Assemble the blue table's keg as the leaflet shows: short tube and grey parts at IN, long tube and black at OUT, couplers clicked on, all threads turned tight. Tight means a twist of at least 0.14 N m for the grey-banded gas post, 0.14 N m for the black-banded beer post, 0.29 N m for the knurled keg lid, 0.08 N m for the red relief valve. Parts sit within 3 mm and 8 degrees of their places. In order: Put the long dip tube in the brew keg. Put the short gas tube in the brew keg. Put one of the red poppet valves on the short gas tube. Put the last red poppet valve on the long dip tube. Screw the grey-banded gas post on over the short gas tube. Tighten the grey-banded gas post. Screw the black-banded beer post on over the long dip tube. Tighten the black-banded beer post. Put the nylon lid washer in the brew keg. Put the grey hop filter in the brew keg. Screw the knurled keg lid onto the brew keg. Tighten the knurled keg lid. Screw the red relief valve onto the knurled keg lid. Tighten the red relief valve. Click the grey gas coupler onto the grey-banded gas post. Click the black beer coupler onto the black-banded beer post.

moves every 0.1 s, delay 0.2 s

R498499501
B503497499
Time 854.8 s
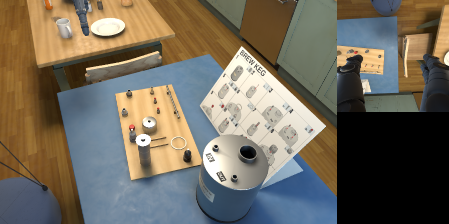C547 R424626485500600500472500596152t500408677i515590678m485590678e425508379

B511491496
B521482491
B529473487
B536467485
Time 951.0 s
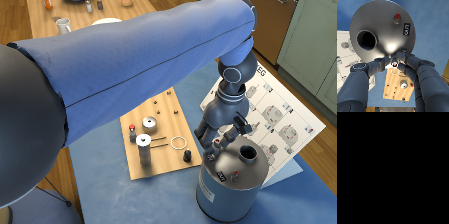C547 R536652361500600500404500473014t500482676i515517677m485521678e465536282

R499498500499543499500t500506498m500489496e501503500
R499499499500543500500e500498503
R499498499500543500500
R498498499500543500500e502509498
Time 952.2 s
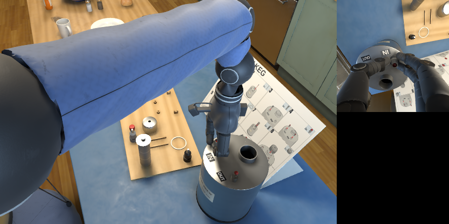C547 R535652360500600500508500600014t500483676i515517677m485520678e465537281

R498499501500543500500e501502501
R498498500500543500500e501498504
R498498501499543500500
R498499501500544500500e502505501
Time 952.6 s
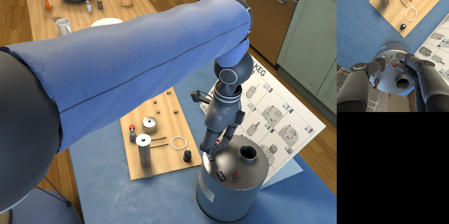C547 R534652361500600500572500569014t500482676i515517677m485520678e465535281

R499499501500544500500e501498504
R498498501500543500500
R498498501500542500500e503509500
R499499501500530500500
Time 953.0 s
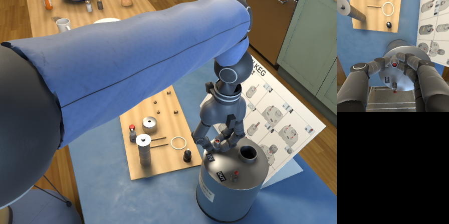C547 R534652361499600500598501520014t500482676i515517677m485520678e465535281

R498498500499514499500
hold
R498498500500500500500
hold
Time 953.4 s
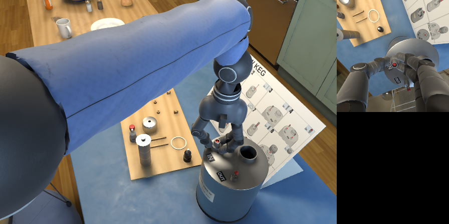C547 R534652362500600500599500484014t500482676i515517677m485520678e465538281

Ri500496499m500491497
R498498500500499500500t500503499i500498500m500496499
R498498501500497500500t500499500i500501500m500501500
R499498501500492500500t500498500i500502500m500502500
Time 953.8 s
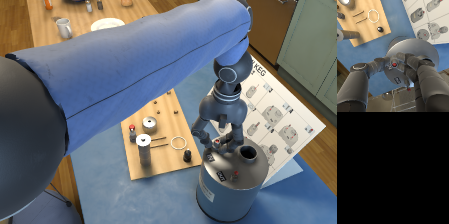C547 R534652362500600501599500484014t500482676i515517678m485520678e465538281

R499498501499485500500t500497500i500503500m500503500
R499498500499473500500t500496500i500504500m500504500
R499498500500460500500t500496500e499491505
R499498499500452500500i500503500
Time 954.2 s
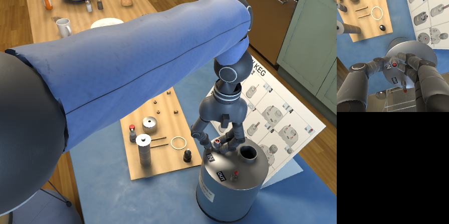C547 R534652362500600500600500501019t500479676i515520678m485523678e465537281

R499498499500450500500t500497500m500500499e498488507
R499499500500450500500i500502500m500499500
R500499500500450500500i500502500e498488508
R500498500500450500500
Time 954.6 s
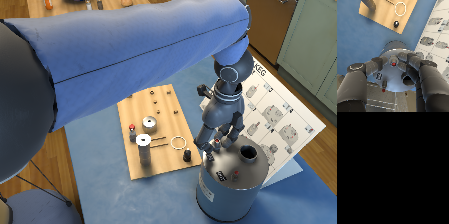C547 R534652361500600500569500572026t500475676i515523678m485525678e464530284

R500498501500450500500e498487510
R500499501500449500500
R500498501500450500500e498487512
R500498501500450500500
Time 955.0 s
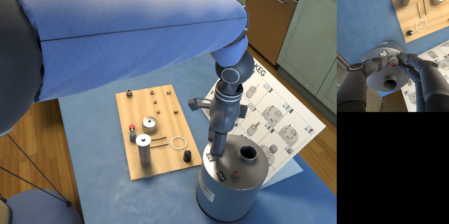C547 R535652361500600500501500600027t500474676i515524678m485524678e462524288

R500497502500449500500e497486514
R500499502500448500500
R500498502500447500500e497486516
R500499502500447500500
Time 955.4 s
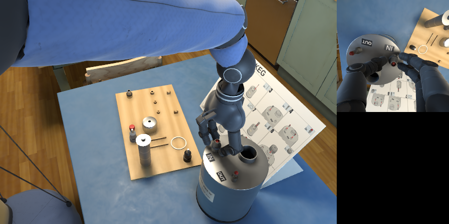C547 R536652361500600500439500580027t500474676i515524678m485524678e461519292

R499498502501448500500e497485517
R499498502501449500500
R498498502500450499500e499493511
R498499503500451499500e501501504
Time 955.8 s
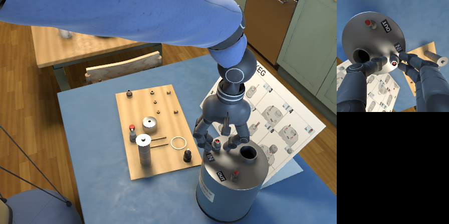C547 R536652362499600500400499504027t500474676i515524678m485524678e459509300

R498499502500452500500e502504501
R498498502500453500500e502504501
R497498502500452500500e502504501
R497498502500452500500e502504501
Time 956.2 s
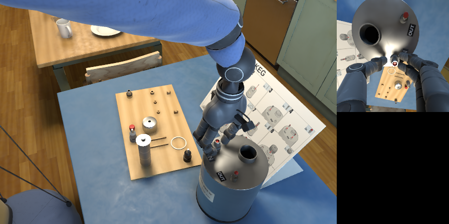C547 R536652362500600500422500437027t500474676i515524678m485524678e458508301

R497498502500453500500e502503501
R498498501500453500500e503504501
R498499501500452500500e503505500
R497499501500452500500e502504500
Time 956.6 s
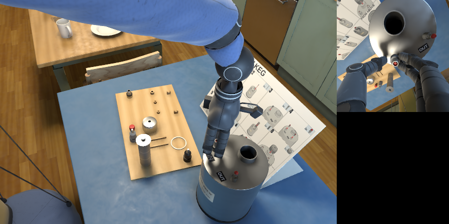C547 R535652363500600500474500404027t500474676i515524678m485524678e458508301

R497499500500452500500e502503500
R497498500500452500500e502503500
R497498500500452500500e502504500
R497498500500452500500e502504500
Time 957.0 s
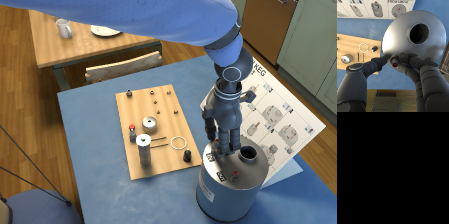C547 R535652362500600500551500414027t500474676i515525678m485524678e458508301

R498498499500454500500e502504500
R498498500500469500500
R498499501500487500500
hold
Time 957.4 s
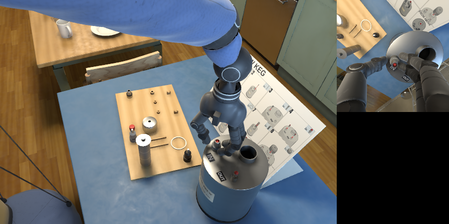C547 R534652362500600500590500457027t500474676i515525678m485524678e458508300

R499498501
Rt500502500i500498500m500497500
R499498500t500504500i500495500m500494500
Rt500504500
R499498500t500504500i500495500m500499499
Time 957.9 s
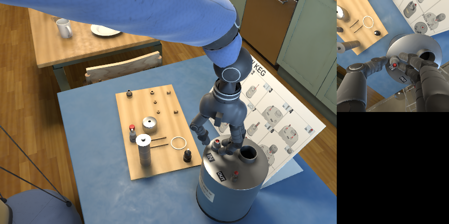C547 R534652362500600500593500462024t500476676i515523678m485522679e457507301

Rt500504500i500495500
Rt500504500i500495500m500501499
Rt500499500i500499500m500499500
Rt500502499i500497499m500497500
Rt500506497i500495497m500494498
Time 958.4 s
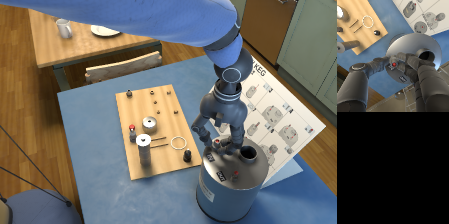C547 R534652362500600500593500462017t500480676i515519678m485521678e457507301

Rt500509497i500493497m500492498
Rt500507498m500494498
R499498501500503500500t500505499i500496499m500496499e505509496
R499498501500509500500e507515492
R499498501500520500500t500505498
R500498502500536500500
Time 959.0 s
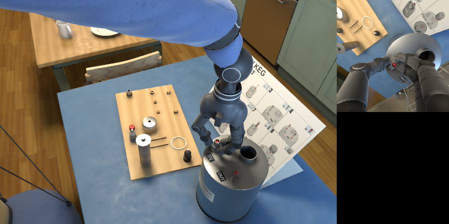C547 R534652362500600500590500457016t500481676i515518678m485520678e458509298

R500498502500548500500
R501498501500553500500t500507497i500494498m500494498
R501498501500553500500t500508497
R501498501499553500500i500494498m500493498e507520492
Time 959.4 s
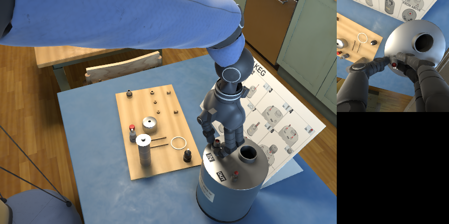C547 R535652362500600501546501411015t500481676i515518678m485520678e461517293

R501498501499552500500t500509497m500494498
R501498501500551500500
R500498500500551499500t500508497e505518492
R500498499500551499500
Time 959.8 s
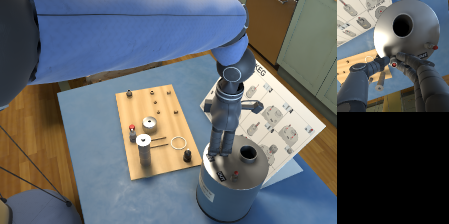C547 R536652362500600500480500402015t500481676i515517678m485520678e462522290

R500498499500550500500
R500498499500550500500
R500498499499550500500e505516497
R499498499499551500500
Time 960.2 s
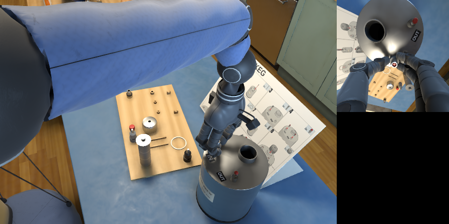C547 R536652361500600501413500450015t500481676i515517678m485520678e464531284

R499498499500551500500
R499498499500550500500m500492497e503515496
R498498500500550500500
R498498501499550500500
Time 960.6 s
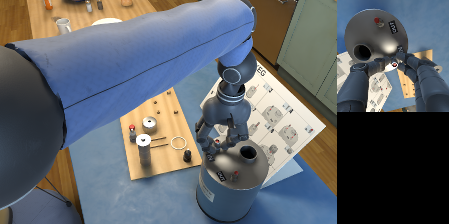C547 R536652360500600500401500514014t500482676i515517678m485521678e465536282

R498498500499550500500e504514499
R498498501500550500500
R498498501500549499500
R498499501500548500500e503513499
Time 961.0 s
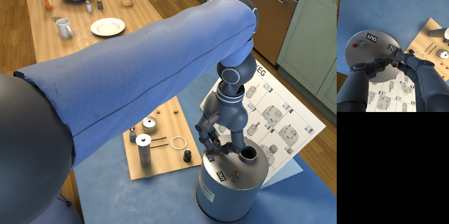C547 R536652360500600500437500578014t500483675i515517678m485521678e466541280

R498498501500548500500
R498498501500548500500
R498499501500548500500e502509500
R498498501500548500500
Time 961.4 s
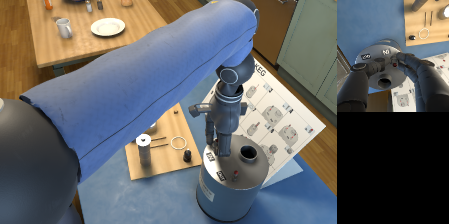C547 R535652360500600500513500599014t500483675i515517678m485521678e467548277

R499498501499547500500
R499498501499545500500e502504503
R499498501500544500500e501500502
R499498501500544499500e500494503
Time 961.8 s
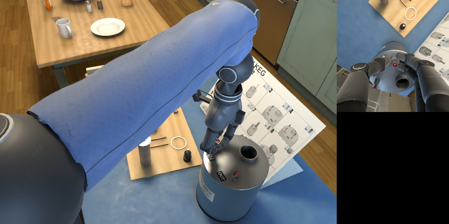C547 R534652361499600500567500574014t500482675i515517678m485520678e467550277

R499499501500545500500e500496503
R499498501500547500500
R500498501500543500500
R500498500499526500500
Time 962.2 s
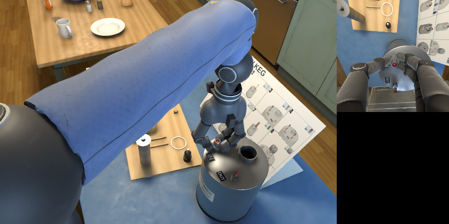C547 R534652361499600500599501517014t500482676i515517678m485520677e467548278

R499499500
R499498500500501499500
hold
hold
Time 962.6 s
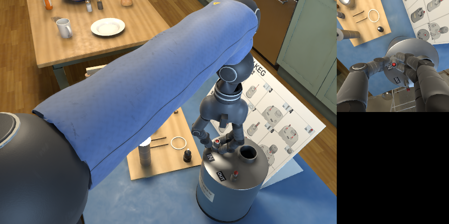C547 R534652362499600500599501484014t500481676i515516677m485519677e467551278

R499498500t500506498i500498499m500496499e500494503
R498498501499496500500t500502500i500499500m500499500e500489506
R498499501499490500500t500499500i500501500m500501500e499485507
R498499501500482500500t500498500i500502500m500502500e498482507
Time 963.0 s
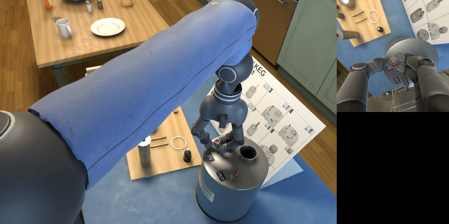C547 R534652362500600500599500486015t500481676i515516678m485519677e467548278

R498499500500468500500t500496500i500503500m500504500
R498498500500456500500i500503500m500504500e499488506
R498499500500451500500t500497500i500503500
R499498500500451500500m500500499e499489506
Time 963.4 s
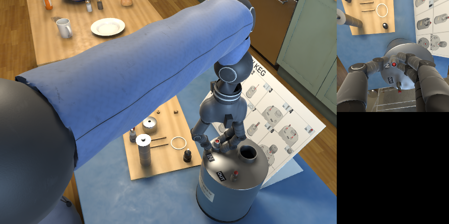C547 R534652361499600500596501529022t500477676i515520678m485523678e466541280

R500499499500451500500i500503500m500499500
R500498500500451500500t500499500i500503500m500500501e499489507
R500498500500451500500t500499500m500501501
R500498501500451500500e499489508
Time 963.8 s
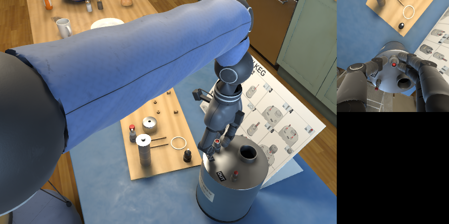C547 R534652361500600500559500581025t500475676i515522678m485523677e465537281

R499498501500451500500t500499500m500501500
R500498501500451500500e498487508
R500499501500450500500
R500498501500450500500e498487510
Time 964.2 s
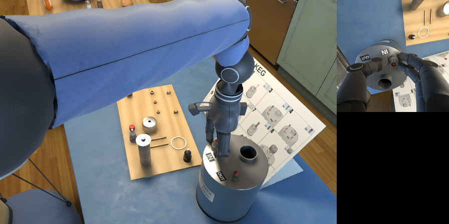C547 R535652361500600500481500598027t500474676i515524678m485524678e464530285

R499499502500452500500
R499498502500468500500
R499498501500487500500
hold
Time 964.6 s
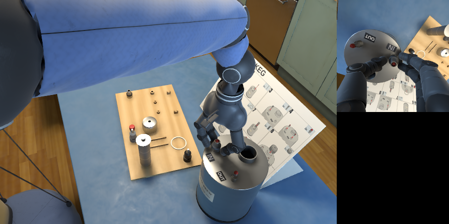C547 R535652361500600500428500569028t500474676i515524678m485524678e463525288

hold
R498499500t500503500i500497500m500497500
R499499500t500505500i500495500m500495500e502508497
R499498500e503510497
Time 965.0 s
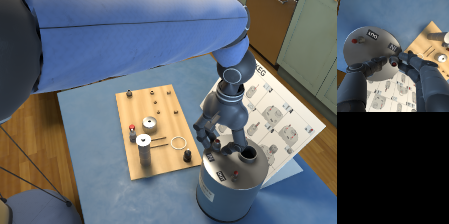C547 R536652361500600500424500565027t500474676i515524678m485524678e463524288

Rt500505500i500495500m500495500e502506499
Rt500505500i500495500m500495500
Rt500505500i500501500m500499500
Rt500501499i500499499m500498499
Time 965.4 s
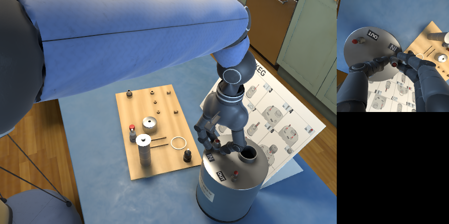C547 R536652361500600500424500565017t500480677i515519678m485520679e463525287

Rt500505498i500496498m500495498
Rt500508496i500492497m500492497
Rt500509496i500492497m500491497
R499499501500504500500t500516493i500487496m500486495
R498501501500511500500t500526487i500479492m500477491
R498502500500519499500t500530483i500476489m500474488
